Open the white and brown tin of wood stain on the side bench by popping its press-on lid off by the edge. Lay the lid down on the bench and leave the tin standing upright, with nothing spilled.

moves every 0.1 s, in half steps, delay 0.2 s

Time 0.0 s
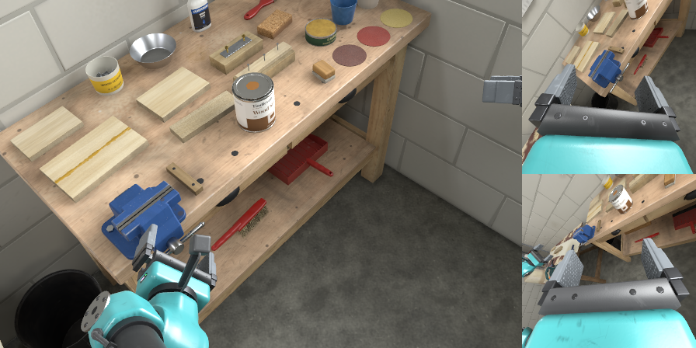C552 R596666427412525540547553571094 L454669348489533594575564486094

hold
R492502514503498499500 L494498515502502497500
R478502536505496498500 L485498540504504493500
R459506557508492498500 L476498567505504487500
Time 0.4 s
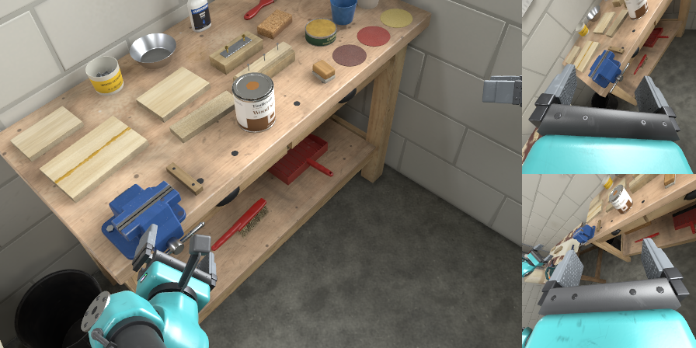C552 R596666428412525540547553571094 L453668348489533594575564486094

R445510568514488496500 L472496585505506482500
R437514575515488497500 L472500599506508481500
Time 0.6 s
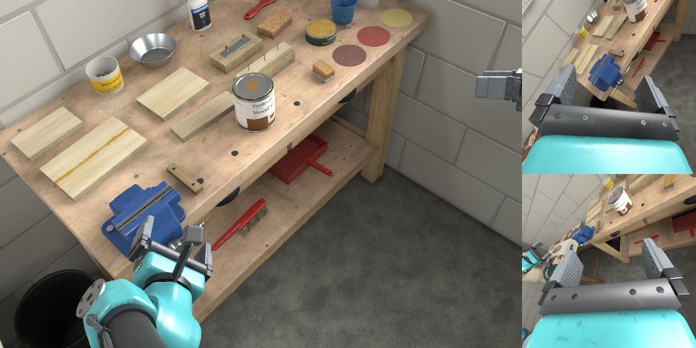C552 R593666433411525539546550573094 L451668354492531595577562486094

R431514573515488497500 L477504602506508481500
R428518570515488497500 L484506601506508481500
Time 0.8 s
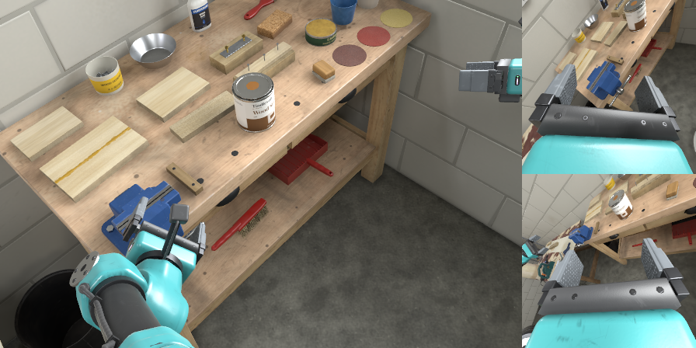C552 R586668441410524536543546578094 L448668364497530595581556485094

R427520564515488497500 L488506602506508481500
R422524561515488497500 L495510603505510480500
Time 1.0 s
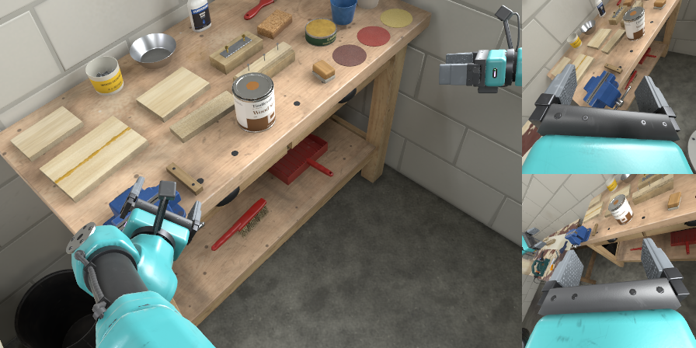C552 R578669449408523532539541582094 L446668375502528596585550484094

R420526556515488497500 L499512598502510480500
R418528552514490499500 L505516601502508480500
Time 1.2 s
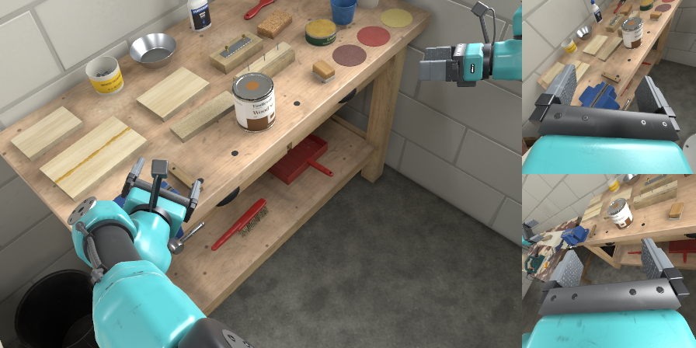C552 R570672456407523529536535586094 L445669387508526596588544481094

R414528546514490499500 L512516601502508480500
R415532541514490499500 L517520599501510482500
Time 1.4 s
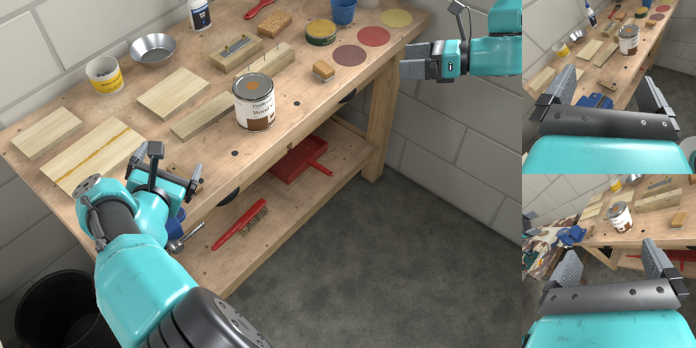C552 R561675462406522526532530590094 L445671398513524596590537478094

R412534538515488497500 L522520600499510481500
R412536530515488497500 L526522595499508481500
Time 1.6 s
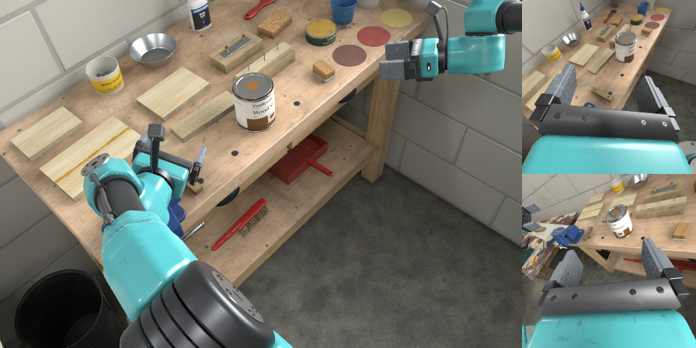C552 R551678467405521523528525593094 L447672409519523596592530475094

R409536527514490499500 L532524594499508481500
R409538522514490499500 L538526591498510483500
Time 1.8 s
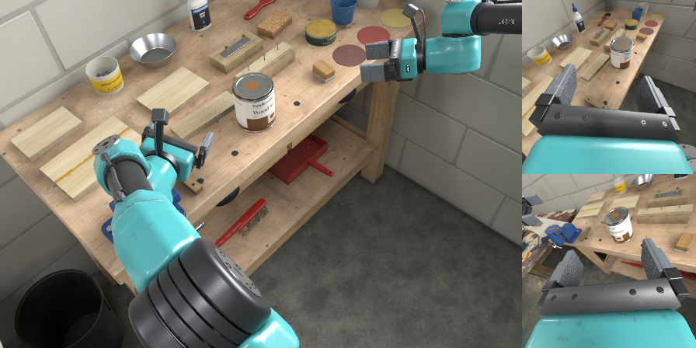C552 R542682471404521520524519595094 L449675420524522595593523471094

R410540518516490500500 L541528590496510482500
R410542513515490502500 L544532589496510482500
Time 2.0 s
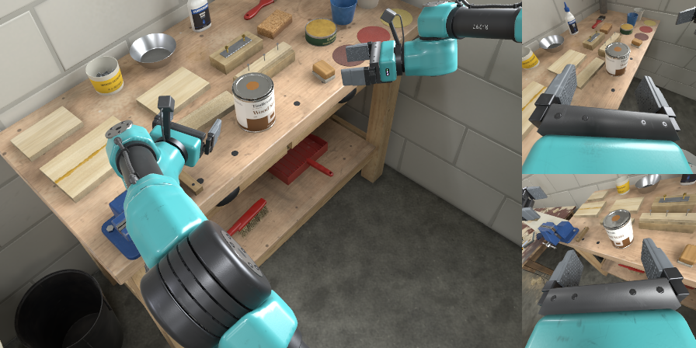C552 R532686474404521517520514597094 L453678430529521594593517468094

R410546513513490501500 L545534587497510485500
R414552518511488504500 L537542585499512486500
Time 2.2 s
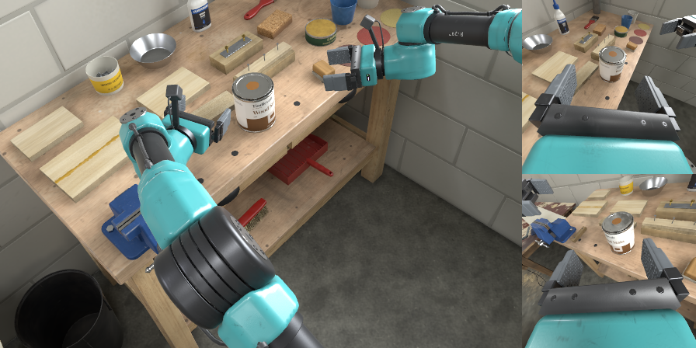C552 R522690475403520514516508598094 L458681440534520592593510464094

R425556527508486509500 L523550582502514488500
R442556529506486510500 L510554568505514491500
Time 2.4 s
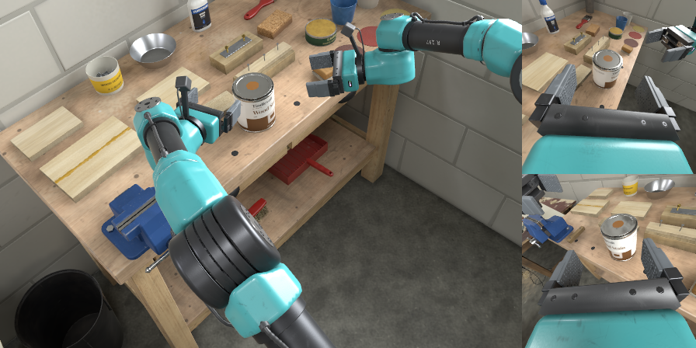C552 R511696477402519511512503599094 L463685450539519590591504460094

R462544522501488510500 L502544545507512495500
R479530516501492507500 L497530526506508497500
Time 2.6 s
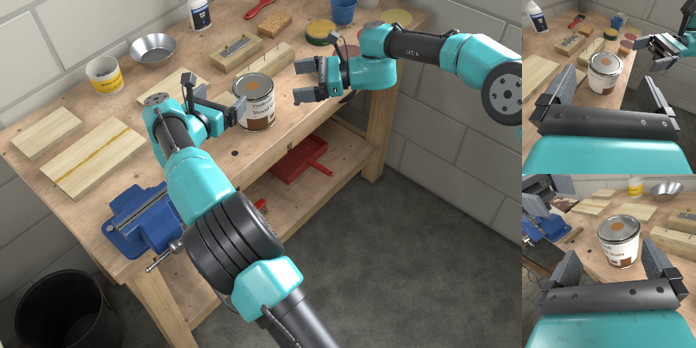C552 R504702480401515506506500600094 L465691459545516588589500454094

R492518509500496504500 L497520514
R498504503
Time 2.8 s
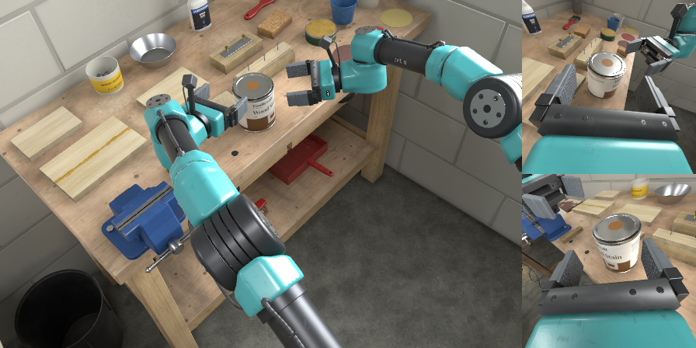C552 R500707482401512501502500600094 L465695463549513586587500451094

R500504500
L500500500
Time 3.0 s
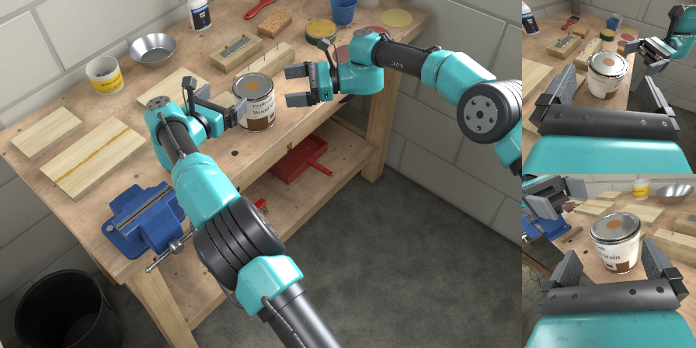C552 R500708483401511500500500600094 L464697464550512586587500450094

hold
L500500500500500500460
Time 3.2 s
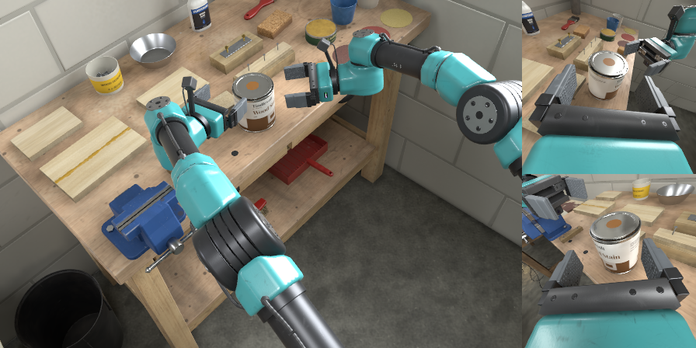C552 R500708483401510500500500600094 L464697464550512586587500450094

R494506503501500503500 L502506505504500498460
R482516508500500504500 L505514512506500497460
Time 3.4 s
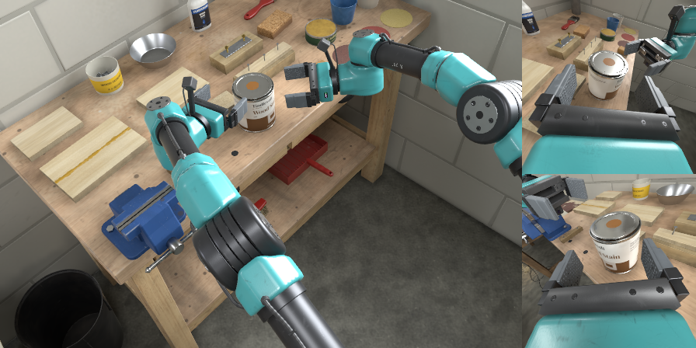C552 R500708483401510500501500600094 L464697464550512586587500450094

R473524510501500507500 L506520517507502495460
R472522509501500507500 L505518519508500493460
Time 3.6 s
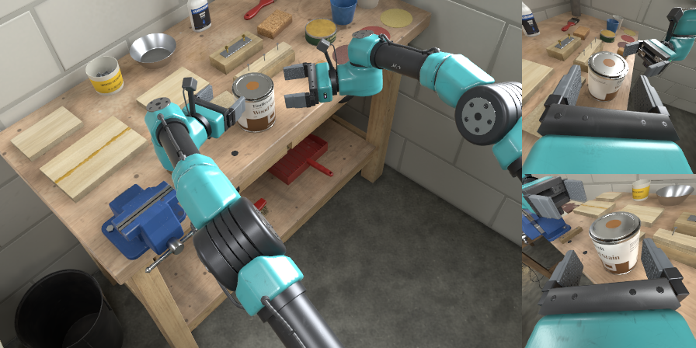C552 R499709484400509501501500600094 L465698465550510586587500450076

R472520509501500507500 L507520520508500493460
R468512507 L508516518509500496460
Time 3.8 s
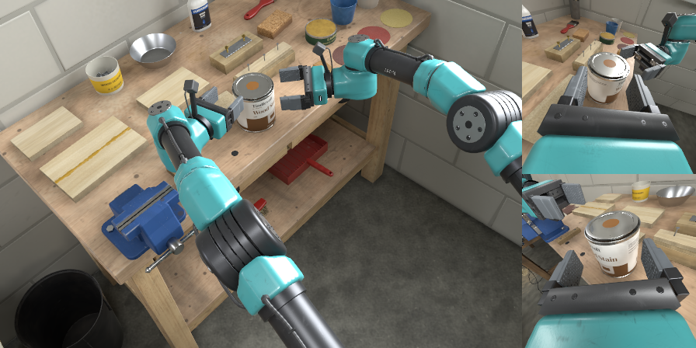C552 R495712485400507500500500600094 L465700467550507586586500450058

R466510504 L511514520506500497460
R463504500499500502500 L513510521504500498464
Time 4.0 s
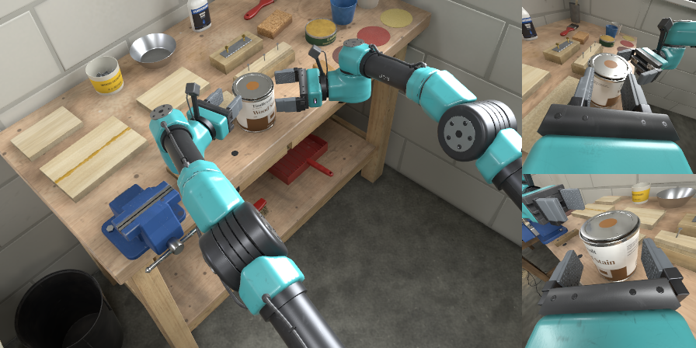C552 R492714486400504500500500600094 L466702469550503586586499450040

R469502501 L512502519
R481500501 L507502511
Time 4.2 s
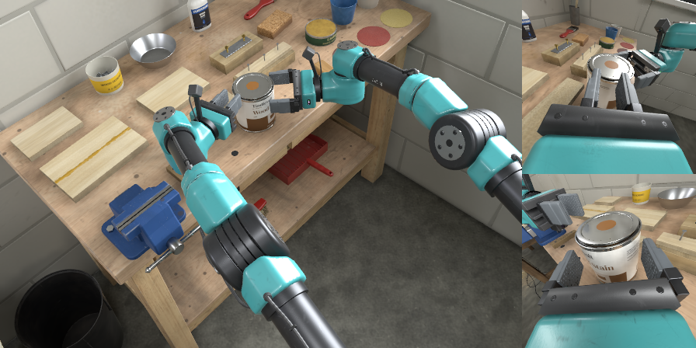C552 R488714486400504500500500600094 L468703471550501586586500450022

R493500501 L503498506
R496500500 L502500504
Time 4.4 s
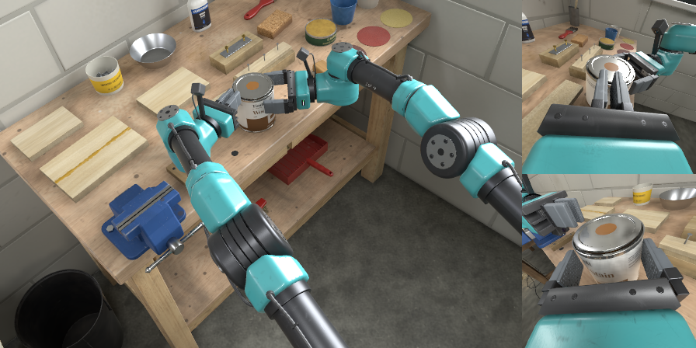C552 R485714486400504500500500600094 L469703473551500586586500449004

hold
hold
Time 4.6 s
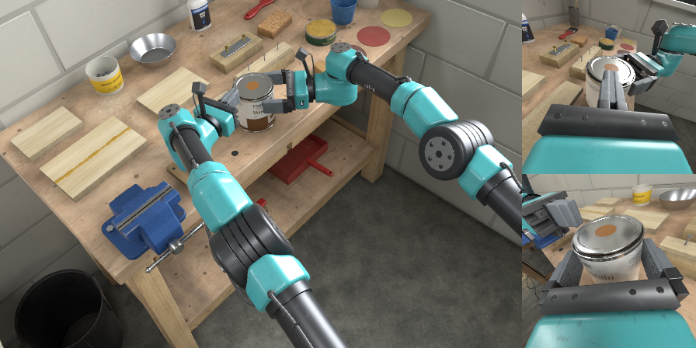C552 R485714486400503500500500600094 L469703474550500586586500450000

R497500501 L502500501
L505502507
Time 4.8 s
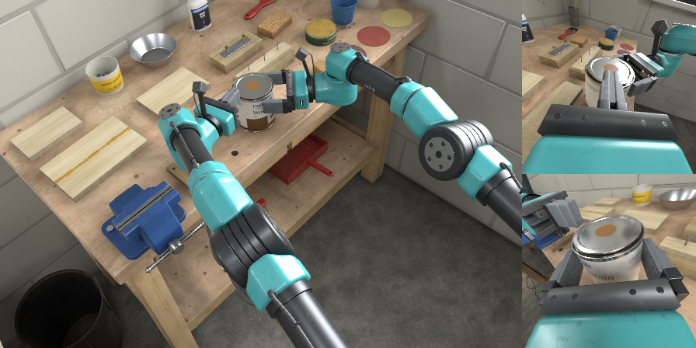C552 R485714486400503500500500600094 L469703474550500586586500450000

L509502512
L509500512
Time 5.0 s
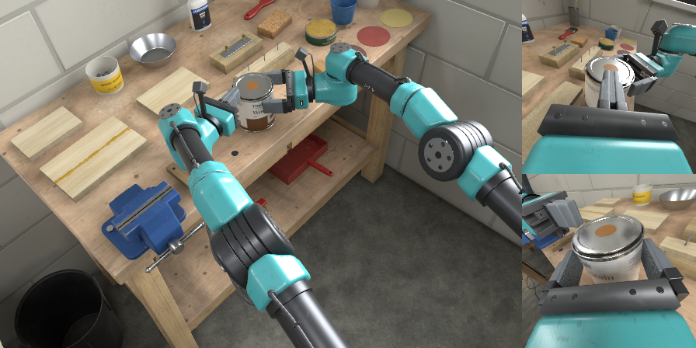C552 R485714486400503500500500600094 L469703474550500586586500450000

L507500508
L508504507
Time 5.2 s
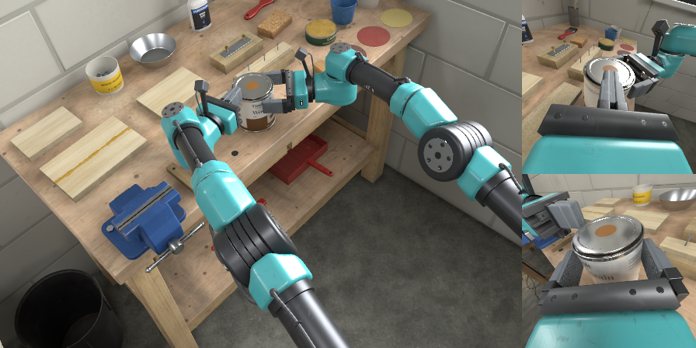C552 R485714486400503500500500600094 L470704475550500586586500450000

L508506507
R498500496 L508504509
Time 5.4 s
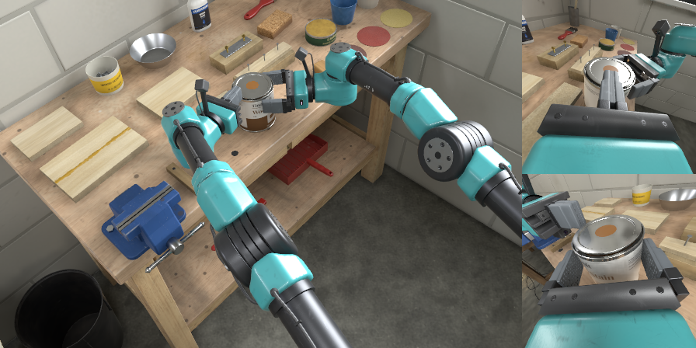C552 R485714486400503500500500600094 L470704476550500586586500450000

L511502513
L516502516
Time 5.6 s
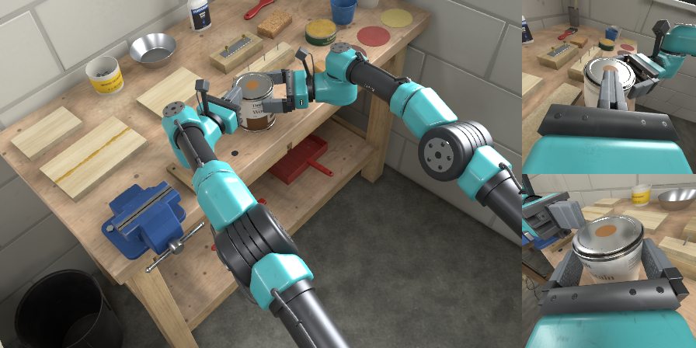C552 R485714486400503501501500600094 L471704476550500586586500450000

L518502517
L520502518
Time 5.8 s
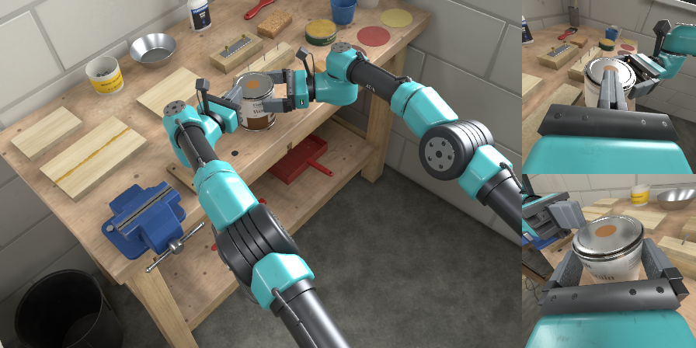C552 R485714487400503501501500600094 L471704476550500586586500450000

L521502519
L517502519
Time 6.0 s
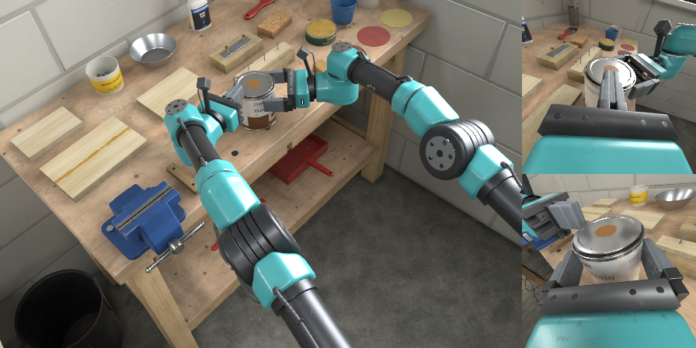C552 R486714488400503502502501600094 L471704477550501586586500450000

L506500510
R496502495
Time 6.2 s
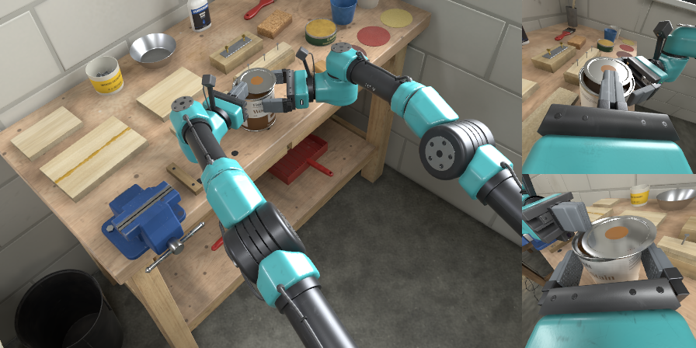C552 R485714487400503502502500600094 L474704480551500586586500449000

R497502494
hold
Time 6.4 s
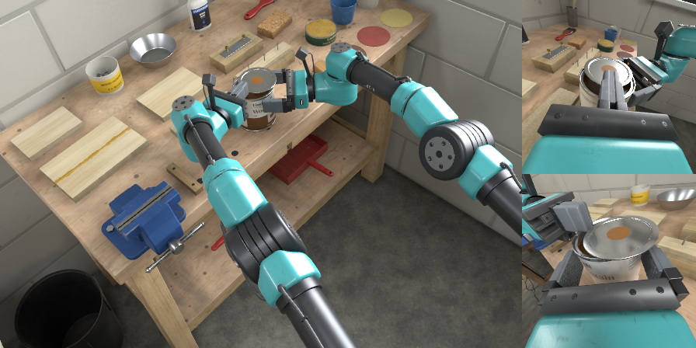C552 R485714487400503502502500600094 L474704480550501586586500450000

L504500505
L504500505500500500500
L502502504489500507500
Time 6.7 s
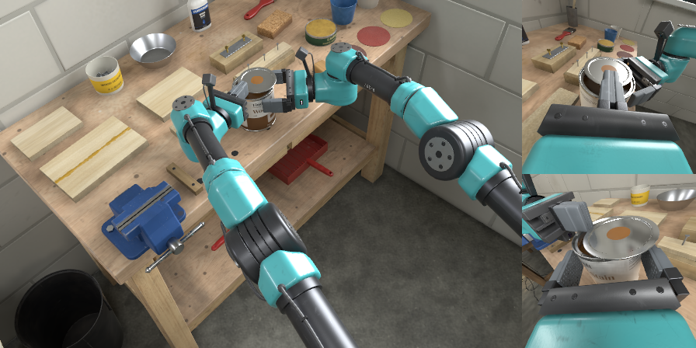C552 R485714487400503502502500600094 L474704480551501586586500449000

L501502503479500513500
L505500507480500511500
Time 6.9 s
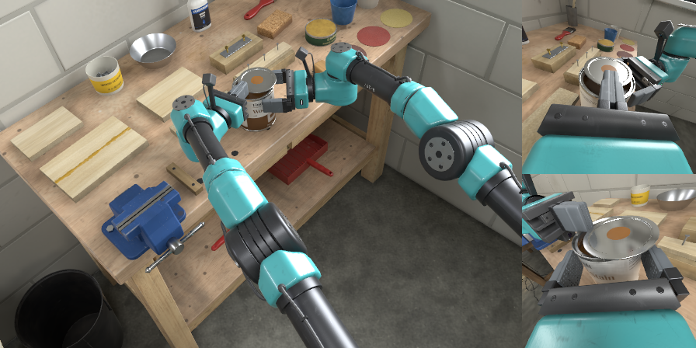C552 R485714487400503502502500600094 L474704480551502586586500449000

L508498514487500507500
R506500497 L510500515494498503500
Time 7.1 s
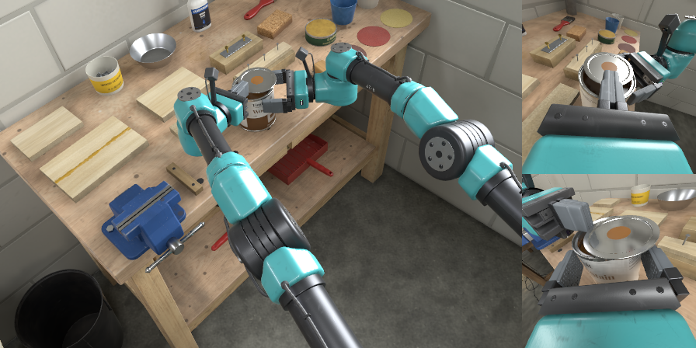C552 R485714487400503501501500600094 L474704480551513585586500449000

R518500496 L507498508499498502500
R535500499 L500488496
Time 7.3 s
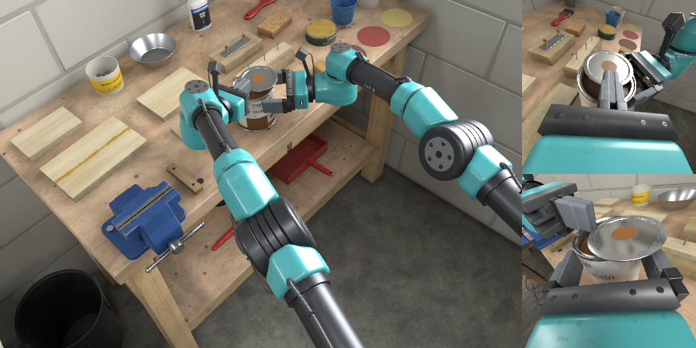C552 R485714486400503501501500600094 L476704482550517585586499449000

R547502502500500500460 L491482483
R552500502500500500460 L486472469497500501500
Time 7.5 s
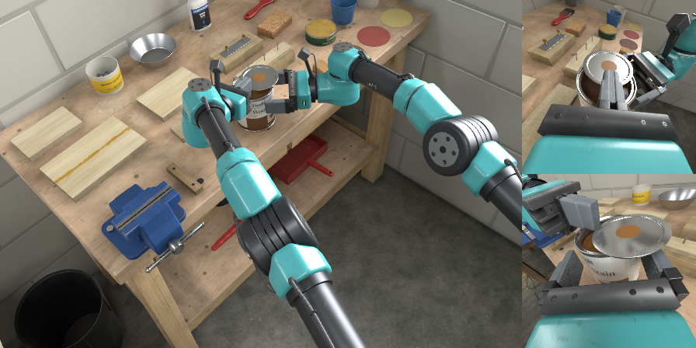C552 R487714486400503500500500600094 L476704483550517585586500450000

R546502501504498500460 L484466459496500502540
R535498504525498500460 L489460455495500504540
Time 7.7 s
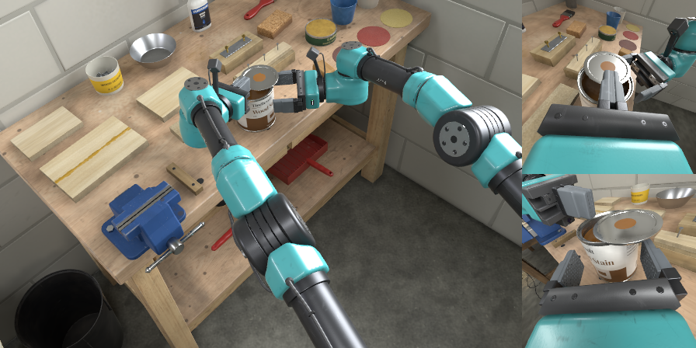C552 R493715486400503501501500600087 L475701480550517585586500450000

R518494505550498501460 L495464456491500504540
R507486508578498500465 L498462455491502504540
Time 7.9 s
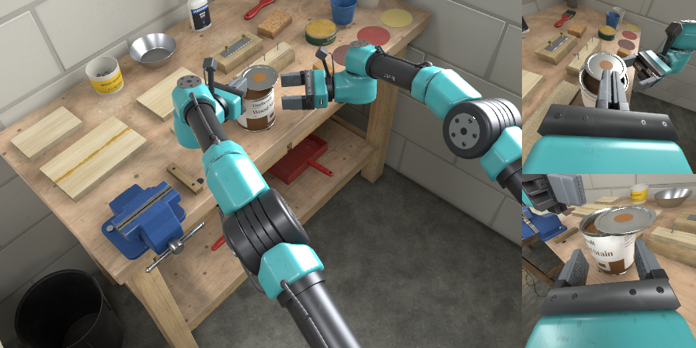C552 R498715486400503500500496600069 L473697475549519585587500450005

R502486513598498501500 L498464455493502505540
R499484513606496503500 L498466455492500507540
